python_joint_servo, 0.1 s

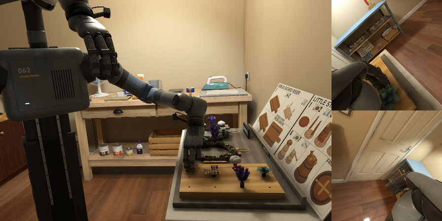R joints 103 42 -62 94 -106 96 -108, 501 65 429, 0 0 -100, 100 0 0, 96, tips 17 -13 122, 29 106 123, 6 107 125, -18 107 121. L joints -20 56 9 116 79 -64 -42, 422 394 57, -1 1 -100, -68 74 1, 59, tips 17 -9 124, 27 -84 124, 6 -85 124, -13 -40 66. Torso joints 709. Base. Camera 1076 -143 449, -81 54 -21, 57 82 -7
right.servo_j([1.804, 0.731, -1.076, 1.639, -1.842, 1.669, -1.886])
right.gripper.move(0.096)
right.move_thumb(0.017, -0.013, 0.122)
right.move_index(0.029, 0.106, 0.123)
right.move_middle(0.006, 0.107, 0.125)
right.move_ring(-0.018, 0.107, 0.121)
left.servo_j([-0.357, 0.978, 0.158, 2.028, 1.387, -1.112, -0.726])
left.gripper.move(0.059)
left.move_thumb(0.017, -0.009, 0.124)
left.move_index(0.027, -0.084, 0.124)
left.move_middle(0.006, -0.085, 0.124)
left.move_ring(-0.013, -0.040, 0.066)
torso.move(0.709)
base.move(0.000, 0.000, 0.000)

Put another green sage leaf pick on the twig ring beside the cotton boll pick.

left.servo_j([-0.356, 0.977, 0.156, 2.027, 1.385, -1.110, -0.726])
left.gripper.move(0.058)
left.move_thumb(0.017, -0.010, 0.124)
left.move_index(0.027, -0.083, 0.124)
left.move_middle(0.006, -0.084, 0.124)
